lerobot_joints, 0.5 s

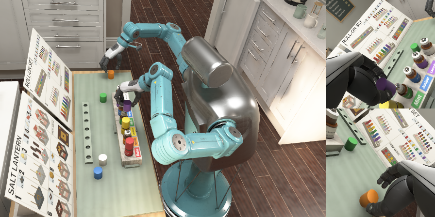R joints 129 89 -93 120 91 -66 12, 504 -371 72, 6 2 -100, 94 34 6, 49, tips 15 15 124, 22 79 125, 4 79 125. L joints 129 23 -71 115 80 -93 70, 479 8 178, 6 -2 -100, -92 39 -6, 25, tips 15 -25 124, 22 -64 126, 4 -66 125. Torso joints 135. Base. Camera 642 880 996, -25 -69 -68, -97 22 13
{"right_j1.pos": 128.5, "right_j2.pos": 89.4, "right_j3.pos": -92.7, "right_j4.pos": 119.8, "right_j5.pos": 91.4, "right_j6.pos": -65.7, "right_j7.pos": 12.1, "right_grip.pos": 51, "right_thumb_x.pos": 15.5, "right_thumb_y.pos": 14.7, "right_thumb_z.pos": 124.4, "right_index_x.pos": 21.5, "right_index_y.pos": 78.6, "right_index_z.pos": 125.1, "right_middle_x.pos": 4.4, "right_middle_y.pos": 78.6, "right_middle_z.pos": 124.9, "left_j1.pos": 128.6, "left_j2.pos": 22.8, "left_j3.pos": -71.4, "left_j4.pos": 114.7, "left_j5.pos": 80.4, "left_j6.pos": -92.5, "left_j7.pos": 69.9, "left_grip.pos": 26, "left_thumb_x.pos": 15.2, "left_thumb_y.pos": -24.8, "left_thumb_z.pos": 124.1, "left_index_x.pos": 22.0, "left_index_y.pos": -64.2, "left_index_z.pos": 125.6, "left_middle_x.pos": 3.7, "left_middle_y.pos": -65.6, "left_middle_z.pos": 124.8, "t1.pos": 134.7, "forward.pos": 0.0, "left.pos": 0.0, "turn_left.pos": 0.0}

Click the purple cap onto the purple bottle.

{"right_j1.pos": 128.2, "right_j2.pos": 89.2, "right_j3.pos": -93.1, "right_j4.pos": 119.7, "right_j5.pos": 91.1, "right_j6.pos": -65.3, "right_j7.pos": 12.3, "right_grip.pos": 51, "right_thumb_x.pos": 15.6, "right_thumb_y.pos": 14.7, "right_thumb_z.pos": 124.3, "right_index_x.pos": 21.5, "right_index_y.pos": 78.7, "right_index_z.pos": 125.1, "right_middle_x.pos": 4.5, "right_middle_y.pos": 78.5, "right_middle_z.pos": 124.9, "left_j1.pos": 129.4, "left_j2.pos": 1.7, "left_j3.pos": -77.3, "left_j4.pos": 97.5, "left_j5.pos": 73.5, "left_j6.pos": -90.4, "left_j7.pos": 75.9, "left_grip.pos": 11, "left_thumb_x.pos": 16.9, "left_thumb_y.pos": -39.8, "left_thumb_z.pos": 120.6, "left_index_x.pos": 21.0, "left_index_y.pos": -54.0, "left_index_z.pos": 122.0, "left_middle_x.pos": 4.0, "left_middle_y.pos": -60.9, "left_middle_z.pos": 123.1, "t1.pos": 137.0, "forward.pos": -0.1, "left.pos": -0.2, "turn_left.pos": 0.0}
